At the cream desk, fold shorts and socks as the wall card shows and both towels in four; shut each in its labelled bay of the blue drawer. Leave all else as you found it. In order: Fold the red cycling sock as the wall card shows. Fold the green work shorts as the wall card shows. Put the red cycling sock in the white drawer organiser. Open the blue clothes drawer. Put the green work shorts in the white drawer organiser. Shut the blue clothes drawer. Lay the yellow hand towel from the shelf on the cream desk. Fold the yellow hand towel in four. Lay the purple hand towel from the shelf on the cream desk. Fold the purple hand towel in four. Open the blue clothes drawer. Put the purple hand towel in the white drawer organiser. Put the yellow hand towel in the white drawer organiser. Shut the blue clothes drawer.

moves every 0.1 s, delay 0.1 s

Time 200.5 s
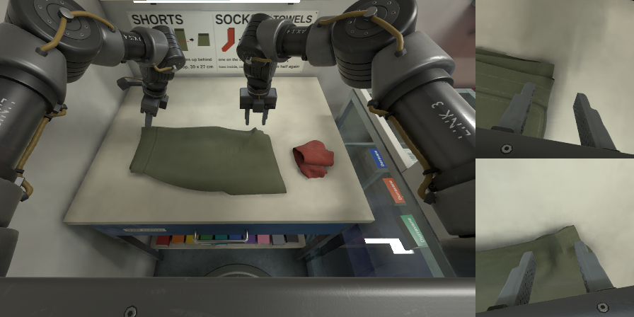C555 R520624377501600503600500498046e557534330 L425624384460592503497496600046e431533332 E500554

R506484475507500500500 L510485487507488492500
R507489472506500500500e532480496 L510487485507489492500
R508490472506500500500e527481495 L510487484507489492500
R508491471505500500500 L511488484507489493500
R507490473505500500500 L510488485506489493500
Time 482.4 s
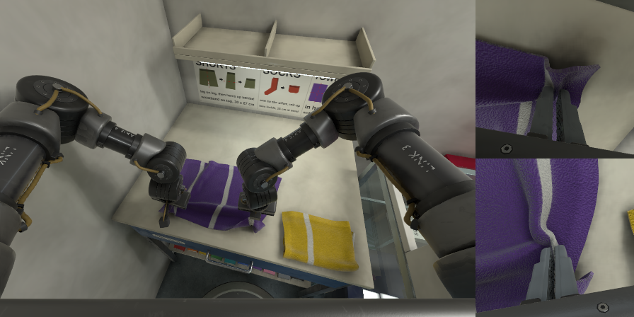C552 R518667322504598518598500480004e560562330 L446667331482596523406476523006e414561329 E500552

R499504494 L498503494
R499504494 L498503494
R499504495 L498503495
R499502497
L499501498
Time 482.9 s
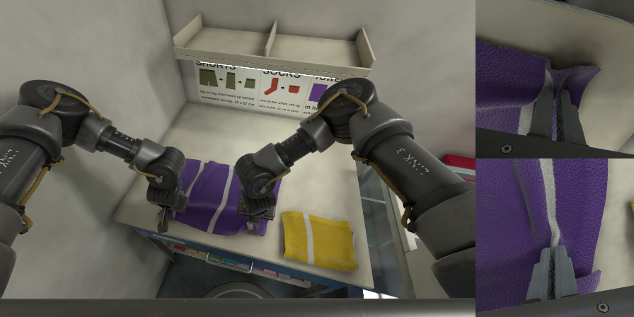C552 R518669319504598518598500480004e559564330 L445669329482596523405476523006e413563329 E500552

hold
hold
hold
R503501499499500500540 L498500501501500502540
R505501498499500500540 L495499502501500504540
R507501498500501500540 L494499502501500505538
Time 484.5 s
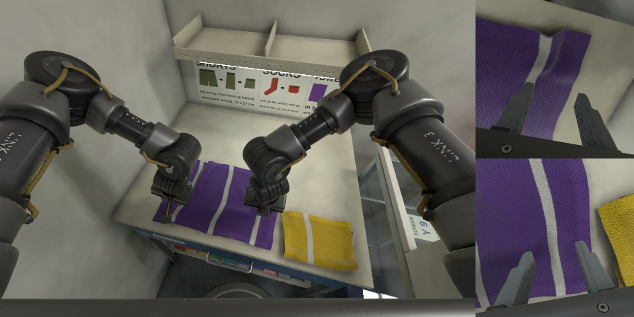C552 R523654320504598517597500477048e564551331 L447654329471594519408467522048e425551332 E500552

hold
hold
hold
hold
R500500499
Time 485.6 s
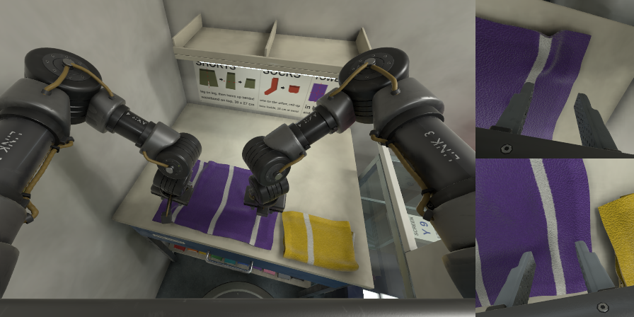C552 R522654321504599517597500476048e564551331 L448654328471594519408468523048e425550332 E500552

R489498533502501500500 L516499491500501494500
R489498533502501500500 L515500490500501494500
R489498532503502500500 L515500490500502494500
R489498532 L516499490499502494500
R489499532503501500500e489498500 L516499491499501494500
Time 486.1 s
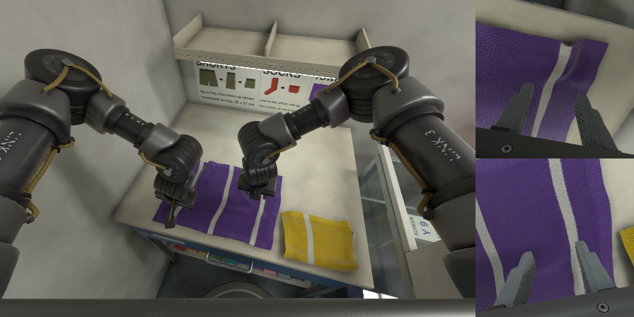C552 R518654336505598520597500474048e562550331 L455654324481596519406476525048e425551332 E500552

R488501532502501499500 L516500491499501494500
R486503531503501499500 L516502491500501494500
R485505530502501500500 L516504491500501494500
R485506527 L516506492500501495500
R486508523 L517508493499501496500
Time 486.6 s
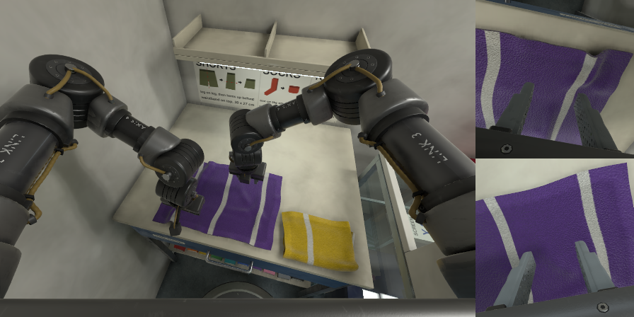C552 R511655352506597523596500473048e555552330 L463655320491598519405486527048e426554332 E500552

R484510519 L518510494499500496500e508509501
R484511518 L517511495499500496500
R483512518e484519495 L516512496499500496500
R483512517e484521494 L516513496499500496500
R483513517e480523493 L516513496499500496500
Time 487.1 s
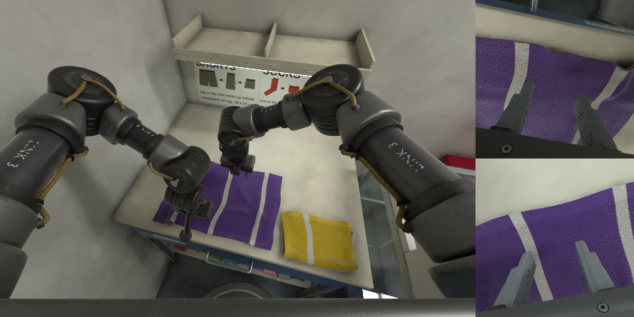C552 R503661362506597522596500473048e546560328 L472661317498599517404493527048e430560332 E500552

R483513517501500500500e478523491 L517513496499500496500
R483513517e477525489 L516513496499500496500
R485511516e477522488 L515512497499500496500
R490508510 L509508497499500497500
L504503499
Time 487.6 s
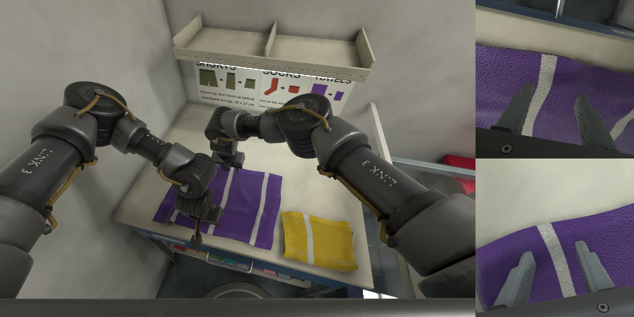C552 R495667370506597523596500473048e535571323 L479667315504599515404500527048e431567331 E500552

R499500500
hold
hold
hold
hold
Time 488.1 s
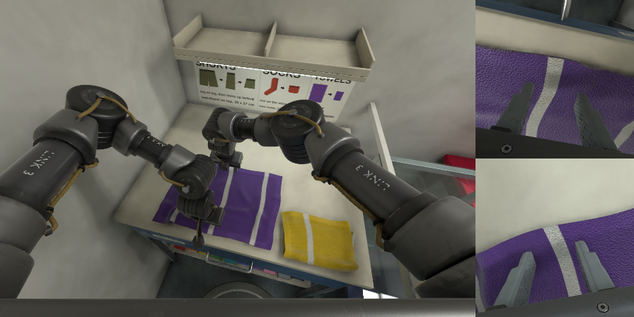C552 R495667370506597523596500473048e535571323 L480667315504599515404500527048e431567331 E500552

L499500499
hold
hold
hold
R499501500
R498505501 L500504500
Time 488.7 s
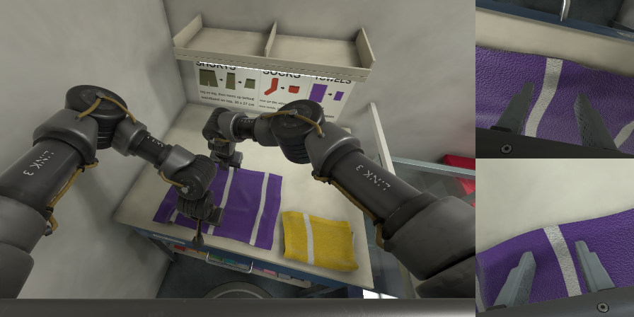C552 R495667370506597523596500473048e535571323 L479667315504599515404500527048e431567331 E500552

R497509501 L500509500
R498508501 L500509500
R499505501 L500505501
R500503501 L500502501
L500502500
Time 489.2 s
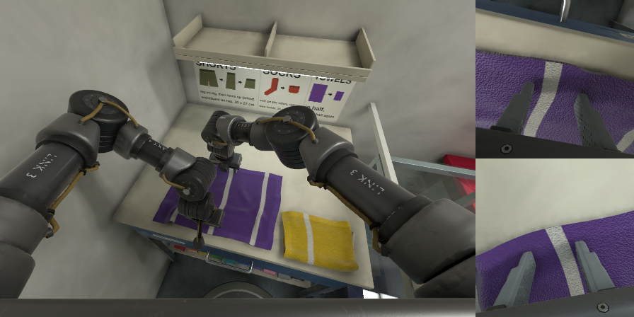C552 R494671370506597523596500473048e532574321 L479670315504599515404500527048e430569330 E500552

R500502501 L501502500
R500503500 L501503500
R500503500
R501502501 L500502500
R501502501 L500502501
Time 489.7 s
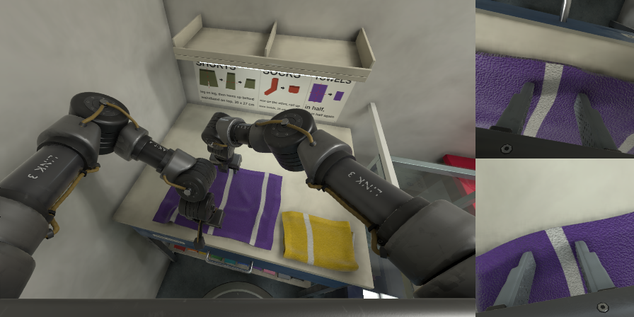C552 R494672371506597523596500473048e531575321 L479671315504599515404500527048e430570330 E500552

R501503501 L500503501
hold
hold
R501502500500500500490 L500501501500500500490
R501502500500500500490 L500502500500500500490
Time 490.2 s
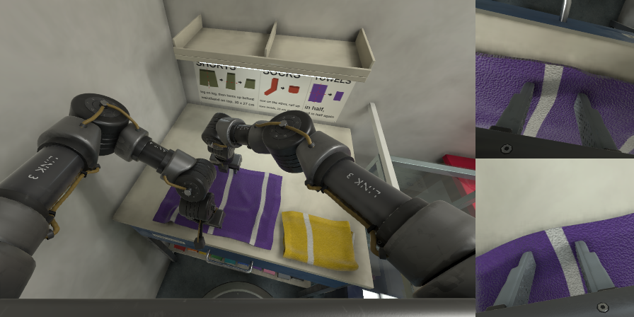C552 R494672371506597523596500473048e531575321 L479672316504599515404500527048e430571330 E500552

R501502501500500500490 L500502501500500500490
R500503501500500500490 L500502501500500500490
R500503501500500500490 L500502501500500500490
R500502500500500500490 L500502500500500500490
R500503500499500500490 L500502501500500500490
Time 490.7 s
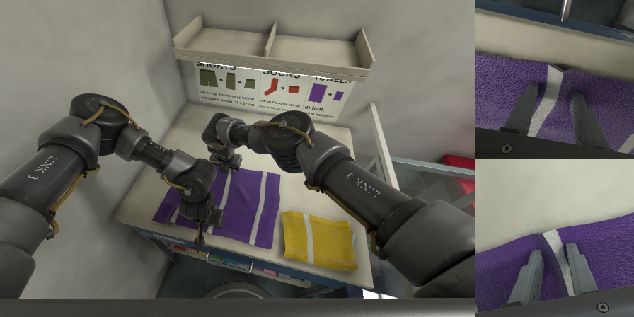C552 R494672371506597524596500473019e531575321 L480672316504599515404500527029e430571330 E500552

R500503500499500500490 L500502501500500500490
R500503500500500500491 L499502501500500500490
R500503500500500500495 L499503501500500500490
R500503500500500500495
R500503500500500500495 L500502500
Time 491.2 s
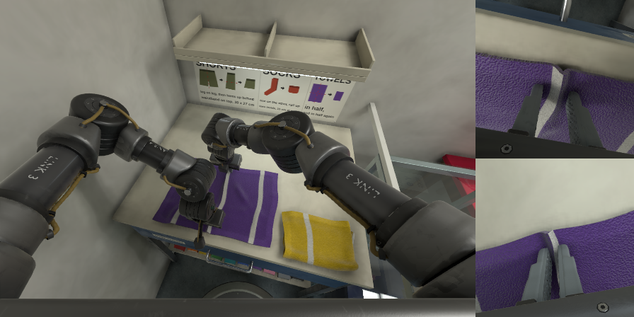C552 R494672372507597523596500473008e530575321 L479672316505599515404500527029e430571331 E500552

hold
L500503501500500500490
L499503501500500500490
R500503500499501501490 L499502501500500500492
L499502500500500500495
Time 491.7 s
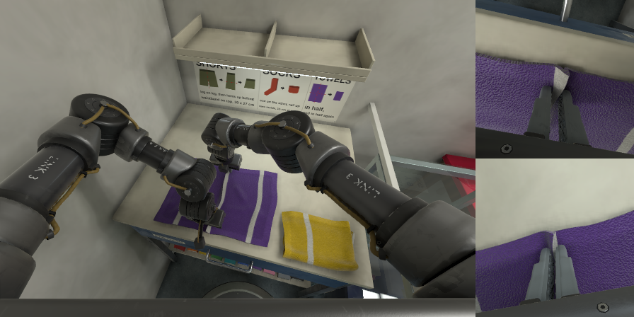C552 R494672372507597524596500473004e531575321 L479672316505599515404500527007e430571331 E500552

hold
R500503500500500500500 L500503500
hold
hold
L500502500500500500490
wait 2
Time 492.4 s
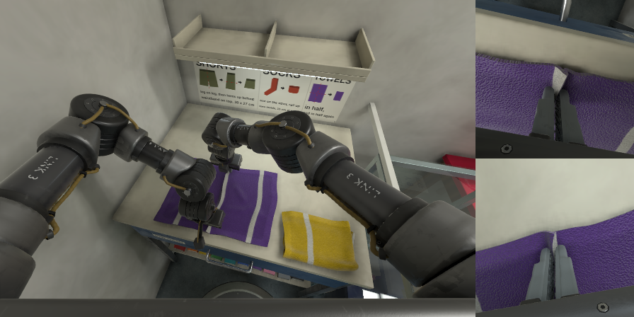C552 R494672371506597523596500472004e531575321 L479672316505599515404500527004e430571330 E500552

L500503500
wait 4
L500502500
hold
hold
L500503500
hold
hold
R499491500500500501500 L499491501
R497479500500500502500 L498480501
R497470502501499503500 L497471502
R497470500501499503500 L497470500
R498469500501500503500 L497469500
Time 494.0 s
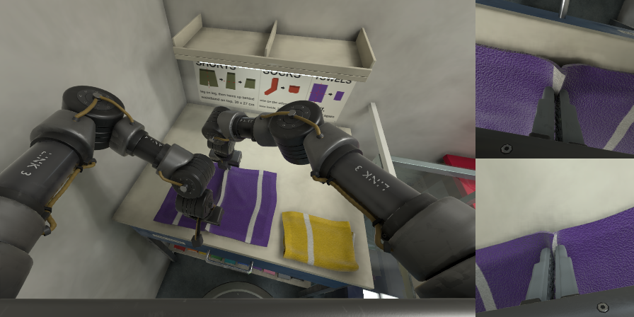C552 R493662371503597524596504473004e537568325 L478662316505599515404501527004e429563331 E500552

R497470500501500503500 L497470501500500501500
R496470502501500503500 L496471502
R496471502500500503500 L495471502
R495472501500500503500 L495472501500500501500e498472499
R494472501501500503500 L494472501500500502500e500470499
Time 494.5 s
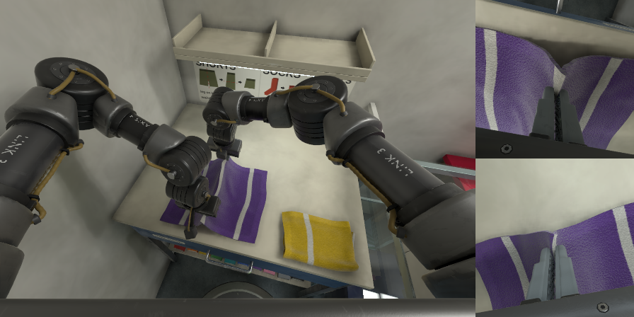C552 R491648372498597525596509473004e542558327 L476648316504599515404500527004e427550332 E500552

R493473501501499503500 L494473501e500471498
R493474501501499503500 L493473502500500502500
R492471503501500504500 L493472503500500502500
R492474502 L492474502500500502500
R493473502500500503500 L492474502500500502500
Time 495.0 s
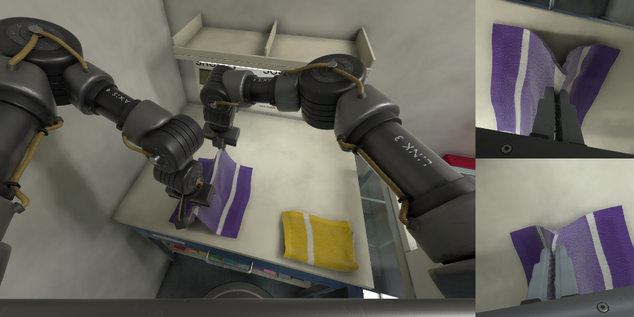C552 R488635373494596527595514473004e544549328 L473635317502599515404497527004e425536330 E500552

R492474502501500503500 L492474502501500502500
R492474502501500504500 L492474502501500502500
R492474502501500503500 L492473502501500502500
R493473502501500503500 L492473502500500502500e493472491
R492475502501500503500 L493475502500500502500e495470490
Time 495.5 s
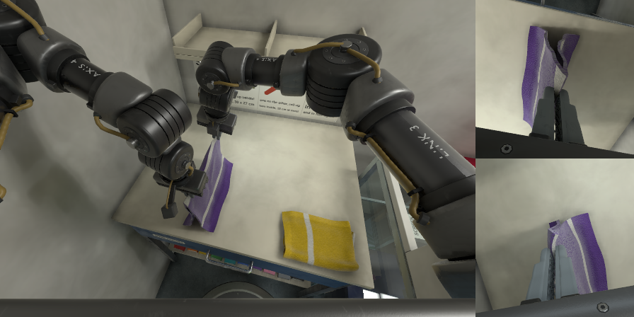C552 R484621374489595528595519474004e545542328 L469621319499599516404494527004e421523327 E500552

R495483501 L495484501e499478492
hold
hold
hold
hold
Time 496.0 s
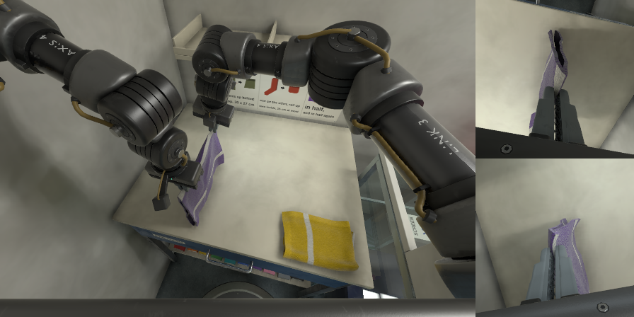C552 R483617374487595529594521474004e545540328 L468617319498599516404493527004e420518325 E500552

L500500500
hold
hold
hold
hold
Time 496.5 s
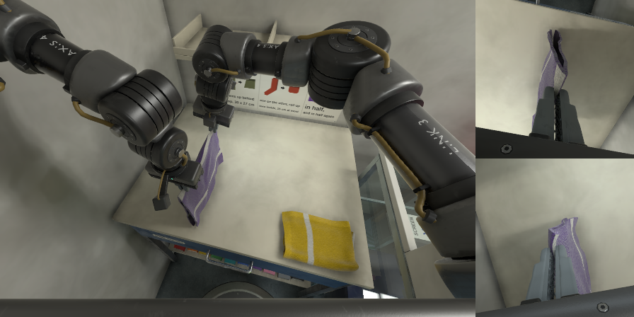C552 R483617374487595529594521474004e545540328 L468617319498599516404493527004e420518325 E500552

hold
hold
hold
hold
hold
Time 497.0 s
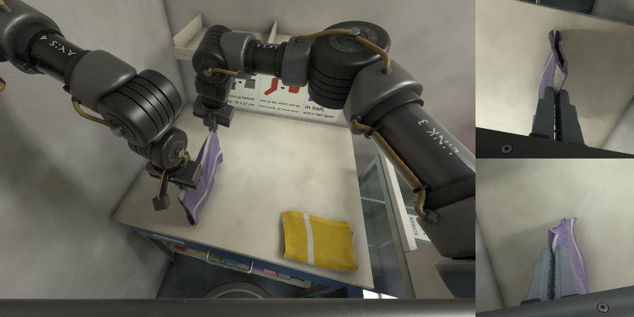C552 R483617374487595529594521474004e545540328 L468617319498599516404493527004e420518325 E500552

hold
hold
hold
hold
hold
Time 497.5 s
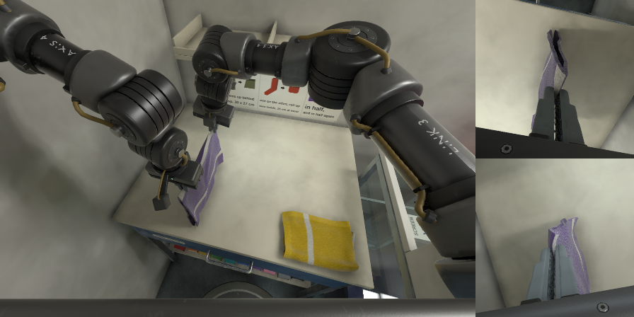C552 R483617374487595529594521474004e545540328 L468617319498599516404493527004e420518325 E500552

hold
hold
hold
hold
hold
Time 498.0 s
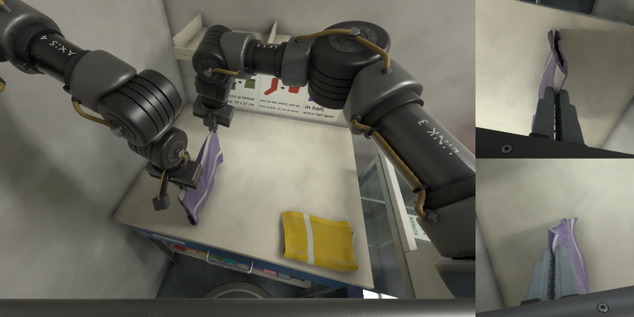C552 R483617374487595529594521474004e545540328 L468617319498599516404493527004e420518325 E500552

hold
R503503499 L504503499
R507507498 L508507498
R510510498500500501500 L510510498501500501500
R511510498 L511510498
R511510498 L511509497
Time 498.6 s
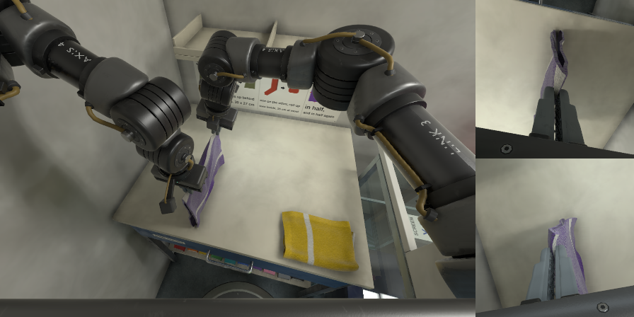C552 R486620374487595529594521474004e549542329 L471620318497599517404493527004e426521327 E500552

R510510497 L510509497
R513513496 L513513496500500499500
R517516495e518505503 L517517495
R521519495500500499500e518506503 L521519495500500499500
R522519495e517509503 L521519495500500499500
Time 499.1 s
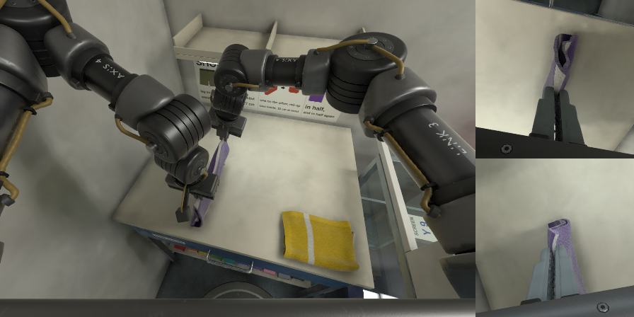C552 R494627372487595529594520474004e557544330 L479627316498599517404494527004e435527329 E500552

R521518494 L521518494500500498500
R520519493499500500500 L520519493
R520518494499500499500 L520517494500500498500
R521518494 L521518494
R521519494 L521518495499500498500
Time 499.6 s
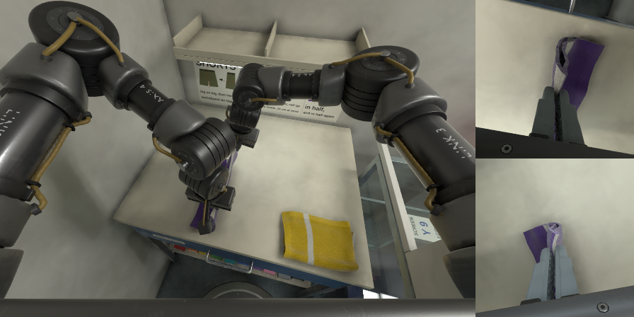C552 R505638368489595528595519473004e566550331 L490638313501599516404497527004e446537331 E500552

R521518494500500500500 L521518494
R521518495500500499500 L521519494500500498500
R521519494 L521519494500500498500e519517499
R520519494 L520518494500500498500e517516498
R519519494 L520518494499500497500e515516498
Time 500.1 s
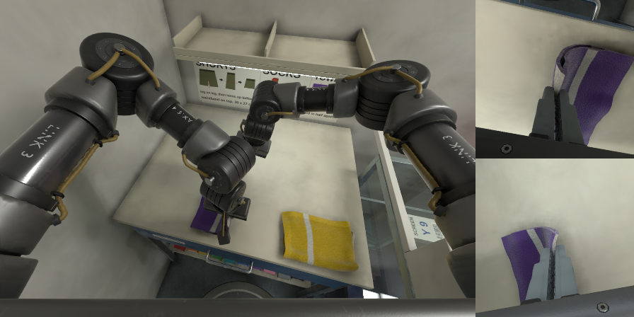C552 R515646366490595528595518473004e575555331 L500646310504599515404500527004e455545331 E500552

R519519495 L519519494e513520498
R519517496 L518517495500500497500e510519499
R518520494 L518520494500500497500e510523498
R519519494 L518519494499500497500e510519497
R519518495 L519519495499500498500
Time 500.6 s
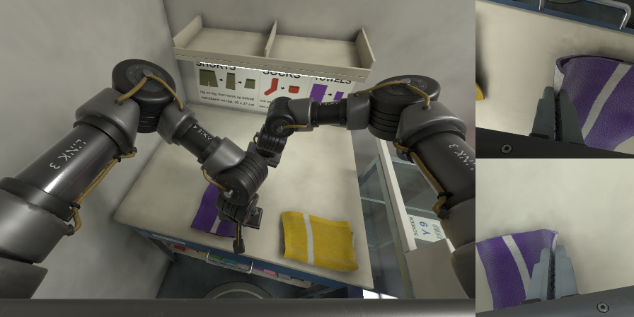C552 R523655363490596528595518473004e583562329 L508656308508599514404504527004e461556329 E500552

R520518495 L520518496500500497500
R519518494 L520518494500500497500
R519516495 L519516495499500497500e507522495
R516513496 L516512495e503523496
R512510497 L512509496e500521497
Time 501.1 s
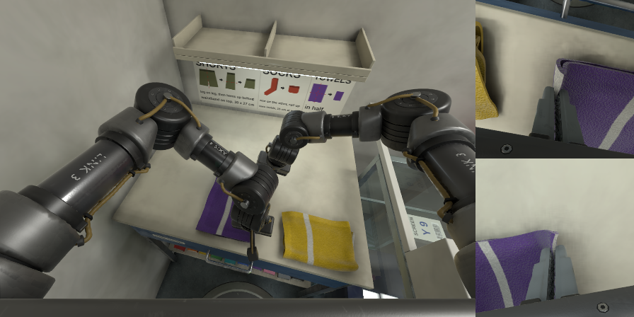C552 R533664360490595528595518473004e591567326 L518664305512599513404508527004e466566327 E500552

R509507497 L509506497500500499500e502513497
R509506497 L509506498500500498500e503509497
R509506497 L509507497e505506497
R508506498 L509506497
R506504499 L506504498500500499500
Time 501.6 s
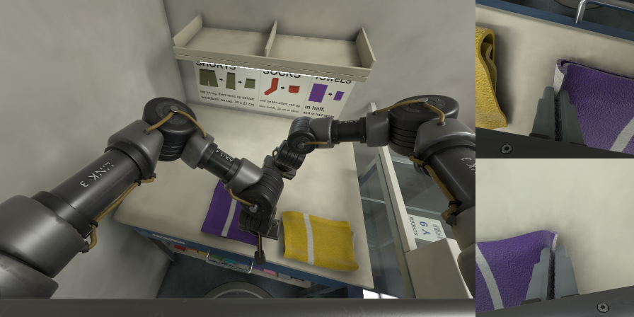C552 R537667359490596528595518473004e595569325 L522667304513598513404509527004e468571325 E500552

hold
hold
hold
hold
hold
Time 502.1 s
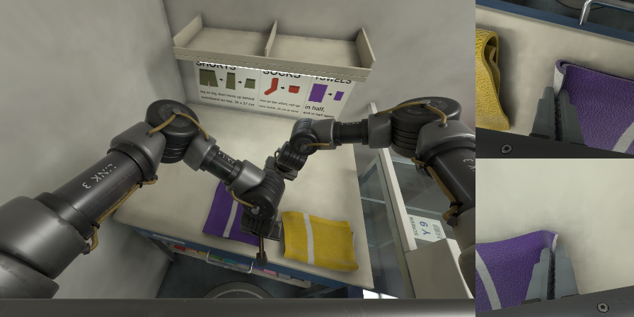C552 R538668359490595528595518473004e596569325 L523668304514598513404510527004e468571325 E500552

R503500499500500500540 L503500499500500500540
R506499498500500500540 L506499498500500500540
R508499497500500500540 L508499497500500500540e505505497
R508499498500500500540 L508499498500500500533e503507497
R508499498500500500527 L508499498
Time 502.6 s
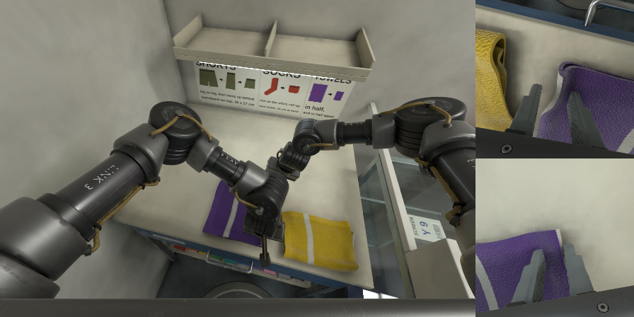C552 R540668358490596528595518473037e598569324 L526668303514598513404510527044e470573324 E500552

R507496498 L507496498
R506488498 L505488498
R504478499 L503478499
R501472499 L499472500
R497473500e501479503 L495473501
